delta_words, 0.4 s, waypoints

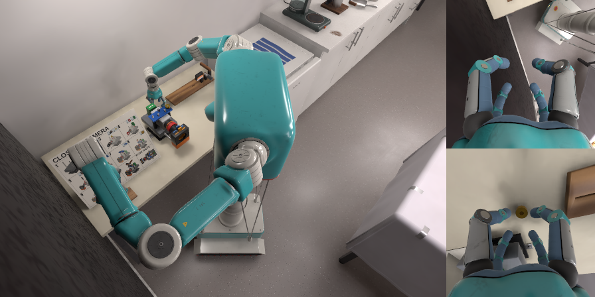R -333 1207 1118, 0 100 0, 97 0 -24, 45, tips 0 -29 123, 30 0 123, 0 29 123, -30 0 123. L -310 803 372, 0 100 0, 28 0 96, 53, tips 0 33 123, 33 0 123, 0 -33 123, -33 0 123. Base. Camera 2064, 4 83 56, 100 -4 0

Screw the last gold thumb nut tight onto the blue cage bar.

R right 1 down 40 away 2 cw 1 close 1t500500500i500500500m500500500r500500500 L right 0 close 1t500500500i500500500m500500500r500500500
